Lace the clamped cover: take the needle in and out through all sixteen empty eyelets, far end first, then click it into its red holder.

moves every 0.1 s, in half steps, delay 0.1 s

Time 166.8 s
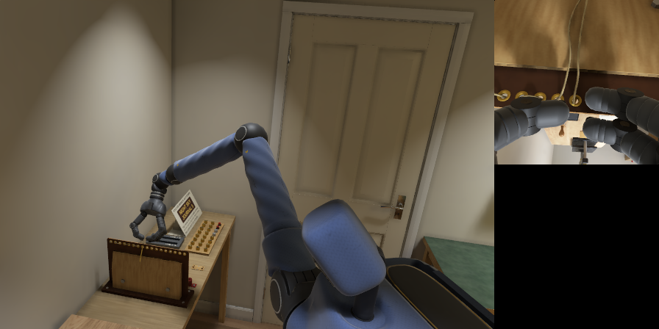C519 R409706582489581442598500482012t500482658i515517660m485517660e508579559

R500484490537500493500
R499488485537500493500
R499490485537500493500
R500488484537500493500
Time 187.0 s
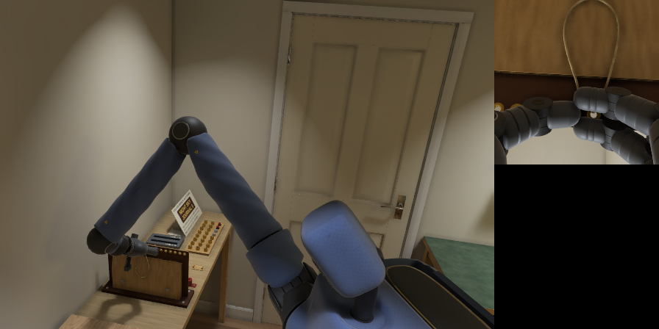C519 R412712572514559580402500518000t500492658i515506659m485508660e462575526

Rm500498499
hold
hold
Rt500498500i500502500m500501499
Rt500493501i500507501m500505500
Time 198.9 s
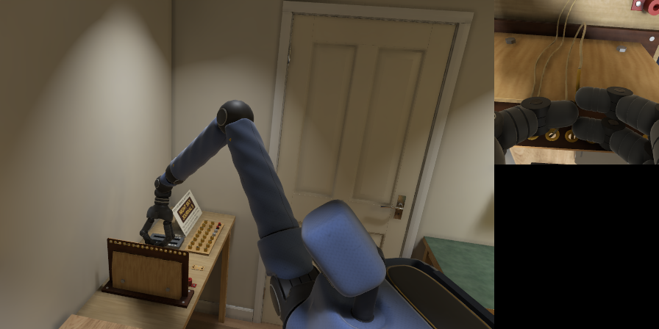C519 R420715582492591460598500482000t500490659i515508660m485507660e500566545

R500506492459500508500t500504497m500497498
R500506492461500509500i500497498
R502506492463500507500t500505497
R502504492468500506500m500496498
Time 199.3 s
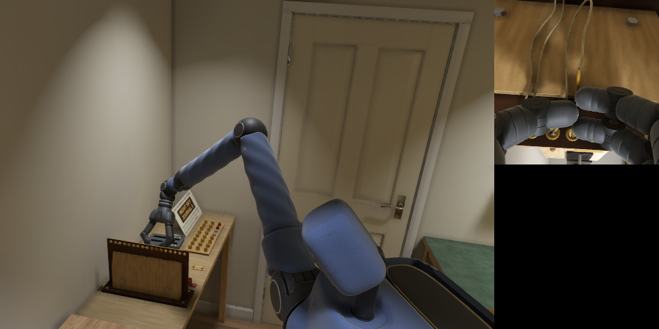C519 R419716580488576436598500482000t500490659i515508660m485507660e513584564

R500504492476500504500i500496498
R502502492483500504500t500506497m500495497
Rt500504498i500497499m500496498
Rt500503499i500498500m500498499
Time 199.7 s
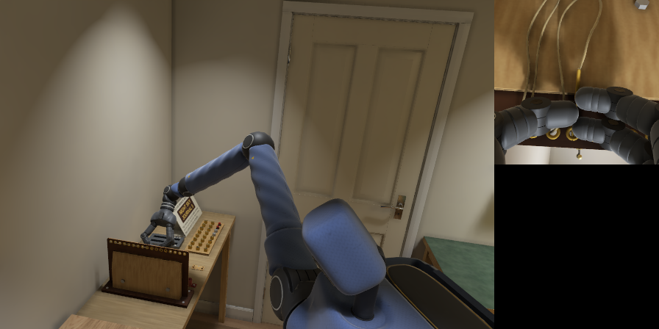C519 R419717580486566426598500482000t500490658i515508659m485507660e519596571

hold
hold
hold
hold
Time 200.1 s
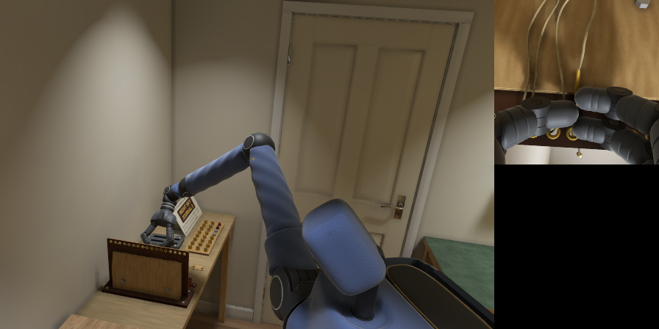C519 R419717580486566426598500482000t500490659i515508659m485507660e519596571

hold
hold
hold
Rt500502499i500499500
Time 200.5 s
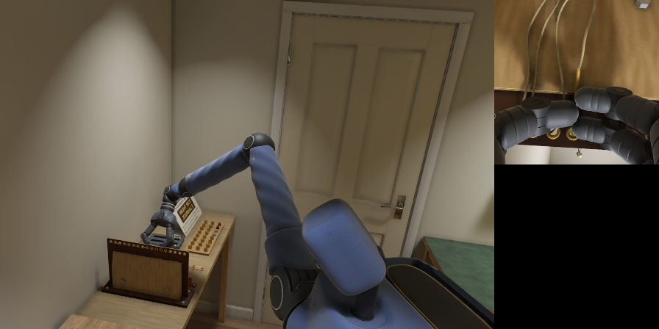C519 R419717580486566426598500482000t500490659i515508659m485507660e519596571

Rt500501500i500499500m500499500
Rt500499500i500501500m500501500
Rt500497500i500503500m500503500
Rt500495500i500505500m500505500
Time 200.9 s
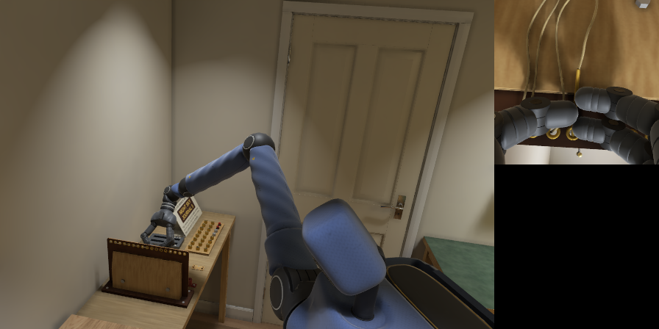C519 R419717579486566426598500482000t500489658i515508659m485508660e519596571

Rt500492501i500509501m500509500
Rt500492500m500508500
Rt500497500m500508501
Rm500506501
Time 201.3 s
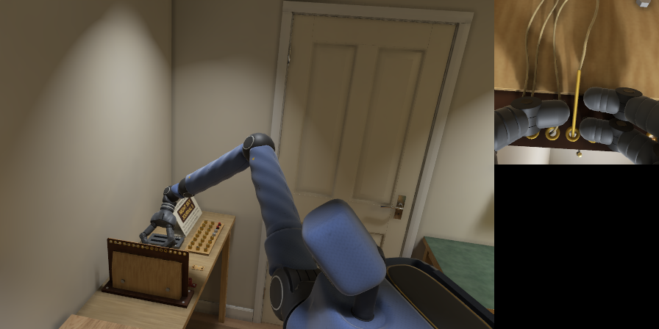C519 R419717579486566426598500482012t500481659i515516660m485515659e519596571

R503496497500500500500
hold
hold
R502498500
R504504509504500499500
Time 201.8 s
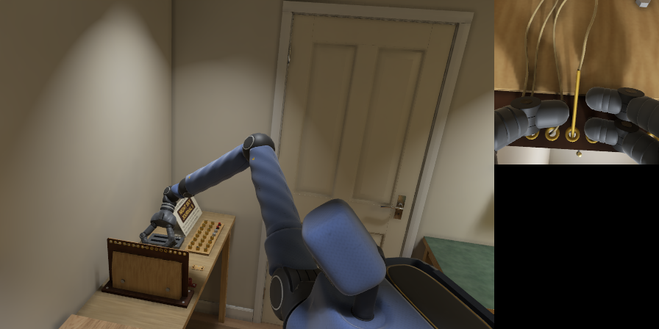C519 R419717579486566426598500482014t500482659i515517660m485519660e519596572

R506514518506500500500m500499500
R507522529509500498500m500498500
R509524531511500499500
R506518524509500498500
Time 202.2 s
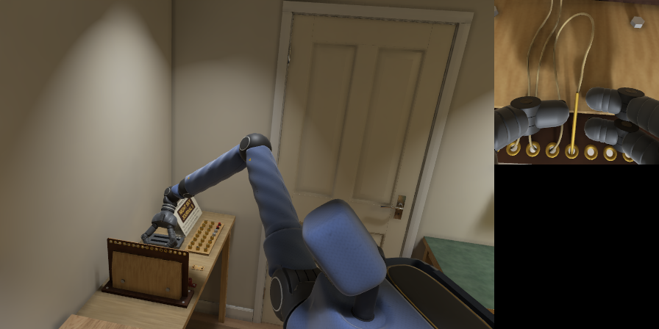C519 R420722585487570430598500482013t500482659i515517660m485518660e515596571

R505510514506500500500
hold
hold
hold
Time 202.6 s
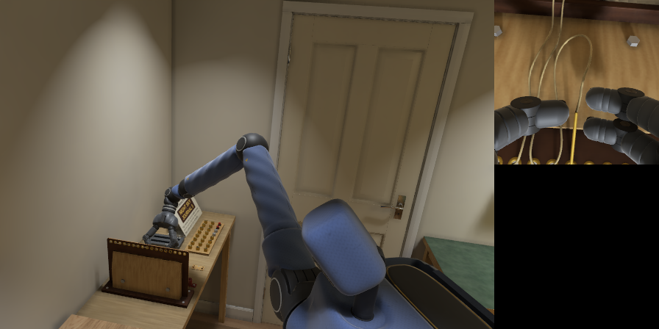C519 R420724587488572432598500482013t500482659i515517660m485517660e513596570

R502496499
Rt500505500i500495500m500495500
hold
Ri500495500m500495500
Rt500504500i500495500m500495500
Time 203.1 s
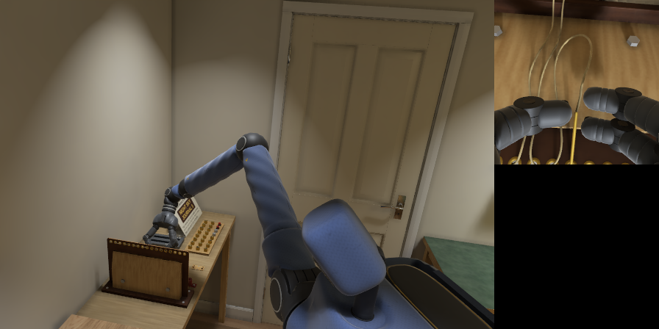C519 R420724587488572432598500482006t500485659i515514660m485514660e513596570

Ri500495500m500495500
Rt500504500i500495500m500495500
Rt500501500i500499500m500499500
Rt500501499i500498499m500498499
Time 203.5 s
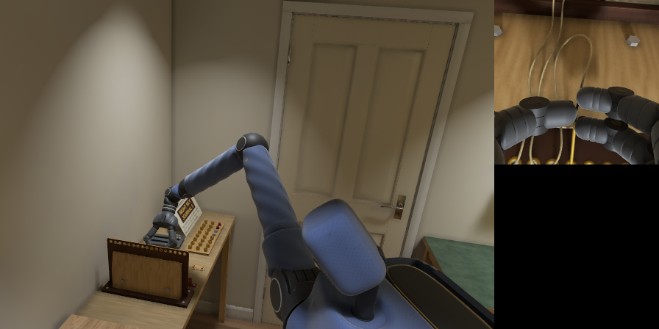C519 R420724587488572432598500482000t500489659i515508660m485508660e513596570

R502492500t500503498i500497498m500497498
R502484507496500501500
R503474505493500502500i500498499
R502470492489500501500
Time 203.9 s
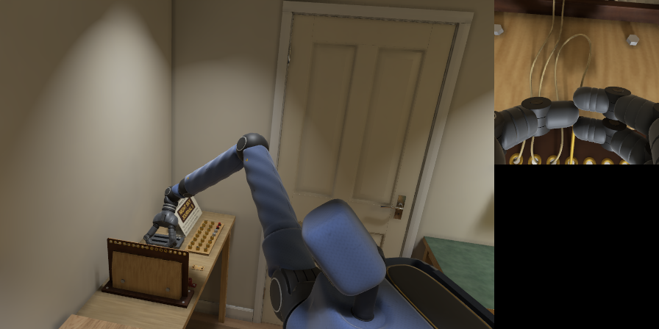C519 R420722588487571430598500482000t500491658i515506659m485508660e515597571

R499466479487500501500t500502499
R497466472487500503500
R497468470487500503500m500496498
R496474468487500503500
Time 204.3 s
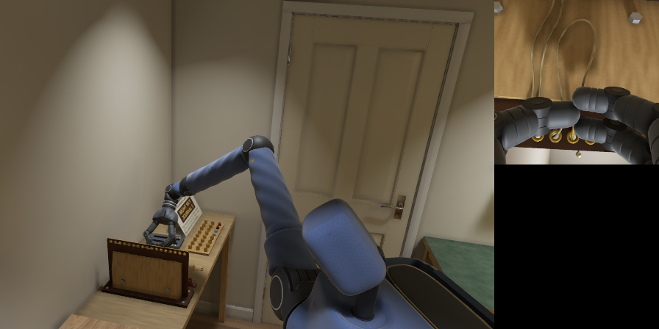C519 R420715584486564425598500482000t500491657i515506659m485509661e521600574

R497482472489500501500
R500488484494500500500i500499500
R502490492
R503494495
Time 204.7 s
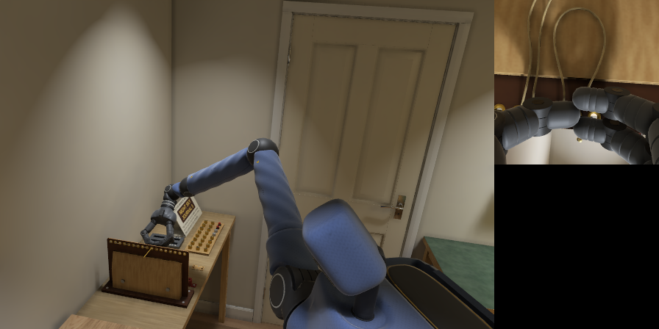C519 R419712579486559421598500482000t500491657i515506659m485508660e524601575

R503496497t500502499
hold
hold
hold
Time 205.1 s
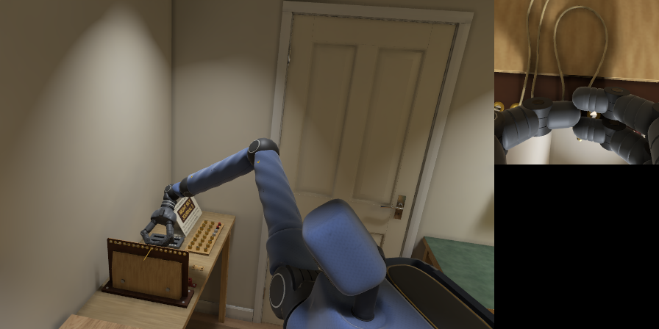C519 R419712579486559421598500482000t500492657i515506659m485508660e524602575

hold
Rt500499500i500501500m500499499
Rt500494501i500507501m500505500
Rt500491501i500511501m500509500
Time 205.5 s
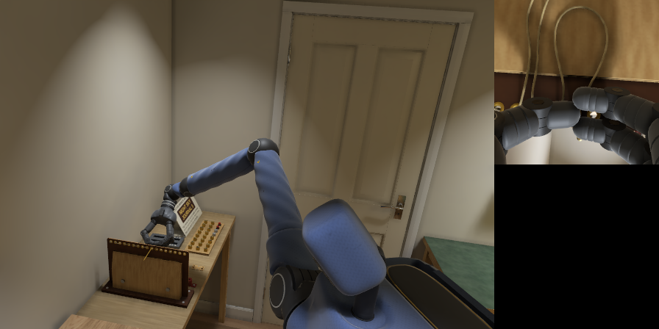C519 R419712579486559421598500482000t500490658i515507659m485508660e524602575

Rt500492501m500509500
hold
Rt500498500
hold
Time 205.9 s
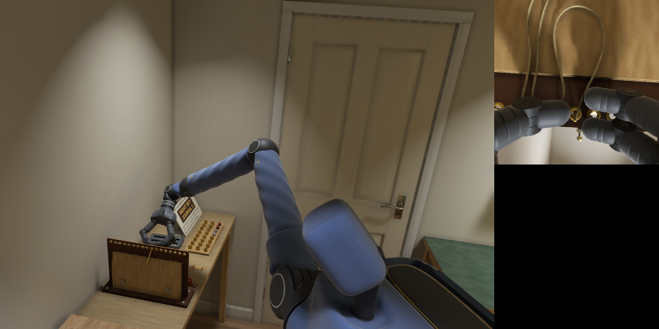C519 R419712579486559421598500482012t500482658i515517660m485517660e524602575

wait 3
R502490500508500500500
R502480500517500498500
R502470499528500495500
R502466500534500494500e455408439
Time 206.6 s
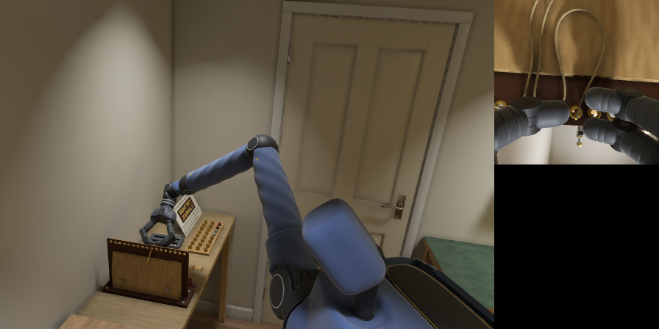C519 R419710580486566426598500482012t500482658i515517660m485517660e520590568

R502466500536500495500e453410433
R504470501537500493500e447410425
R501478494539500493500
R499486487539500493500
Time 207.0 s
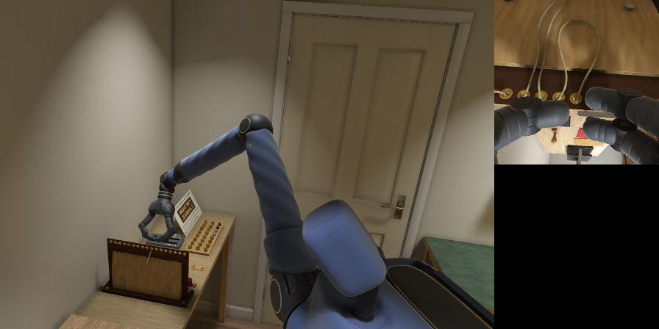C519 R419705580490584446598500482012t500482658i515517660m485517660e510568551

R500488484537500493500
R499488485537500493500
R499488485537500493500
R500490484539500493500e445458414
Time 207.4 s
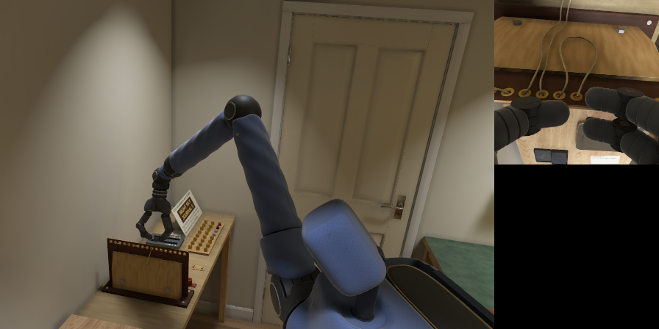C519 R418704578495596471598500482012t500482658i515517660m485517660e497553530

R500490482536500495500e462466429
R500490484536500495500e482478456
R500494484539500493500e498488483
R500498482539500493500e499498498
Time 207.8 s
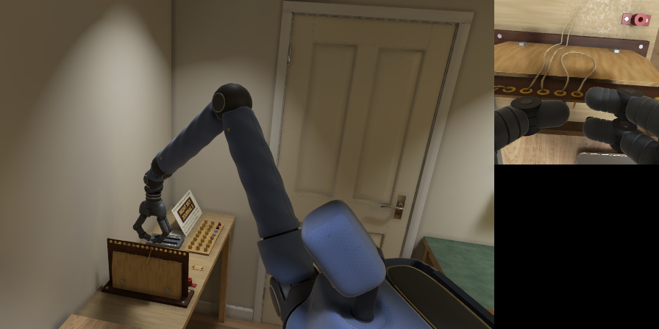C519 R418703576499600498598501482012t500482658i515517660m485517660e495546519

R499498481537500493500e488504499
R497500481537502491500e474510496
R497502479539502491500e463514493
R499504479537500493500e453516490
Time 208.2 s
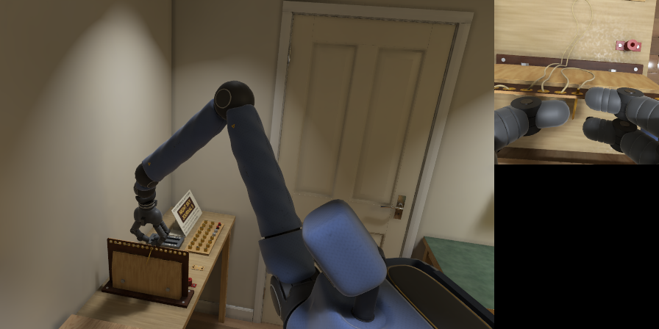C519 R418703573504598522598500482012t500482658i515517660m485517660e494545518

R500510482537500493500e439522487
R502518484539500493500e426532484
R501532486537500493500e415544487
R502544490537502493500e405558493
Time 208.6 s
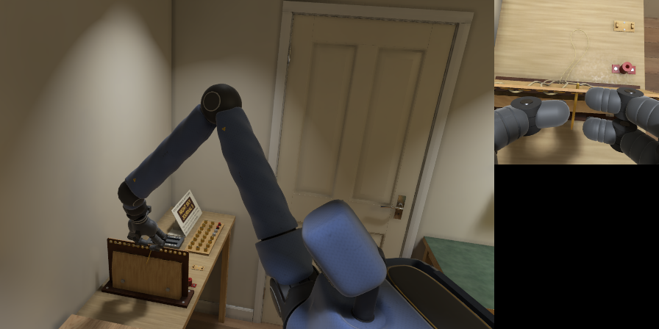C519 R417706570509586551598500482012t500482658i515517660m485517660e480550513

R504544493532502494500e411564503
R504534493526500496500e430560509
R505518495515500498500e456542510
R505504497506500500500e478522505
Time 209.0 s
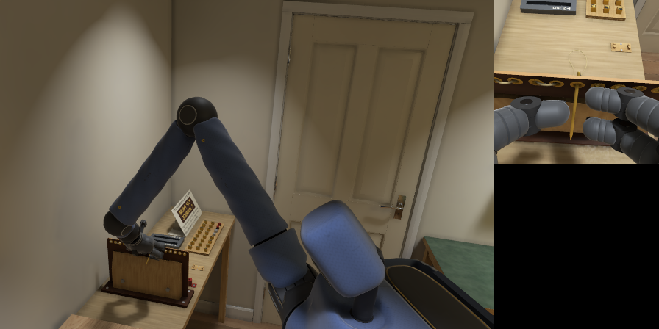C519 R417715569512573567598500482012t500482658i515517660m485517660e467560514

Re489512503
hold
R502498499t500504500i500496500m500497500
R501502504t500506500i500495500m500495500e495518519
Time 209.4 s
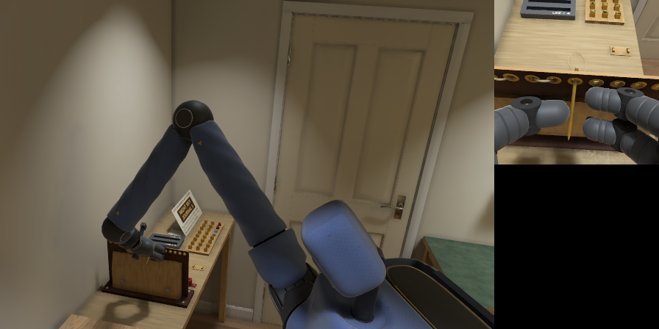C519 R418715569512572568598500482012t500482658i515517660m485517660e466561514

R500506510i500495500e496526532
R500506508t500504500i500495500m500495500e496522526
Rt500503500i500495500m500495500e495514511
Rt500503500i500496500m500495500
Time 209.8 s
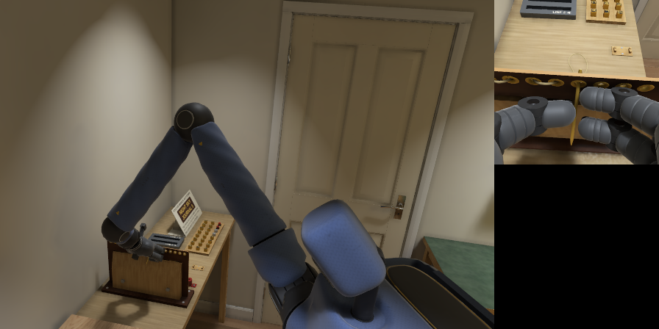C519 R417716571512572568598500482000t500488658i515510660m485511660e467563518

Rt500499500i500499500m500499500
Rt500501498i500498498m500499499
hold
Rt500503499i500497499m500498499
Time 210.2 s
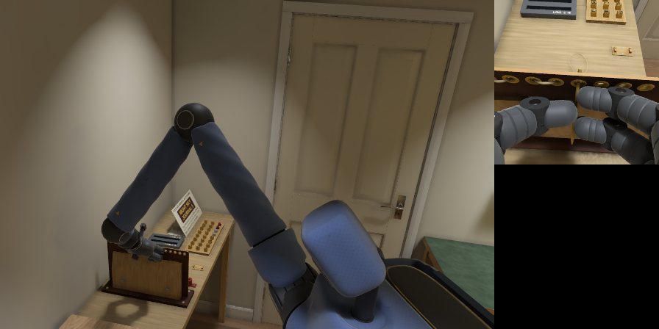C519 R417716571512572568598500482000t500489658i515509660m485508660e467563518

hold
R502494499496500501500e509510523
R503496497491500502500i500496498e526514544
R502500492489500501500e534518554
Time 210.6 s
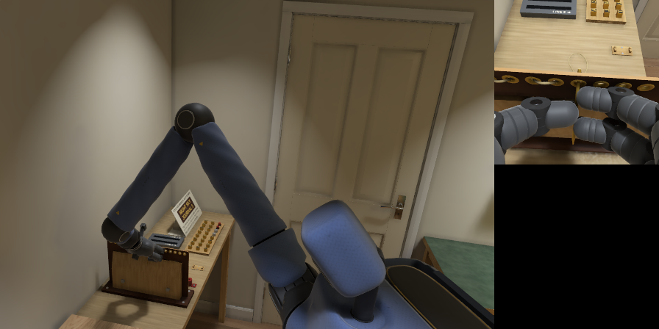C519 R417716571512573567598500482000t500490658i515509661m485508660e470563522

R499504485487500503500e532524555
R497510472489500503500i500497499e520530552
R494510459493502504500e504528534
R492494440490510508500t500503498m500497498
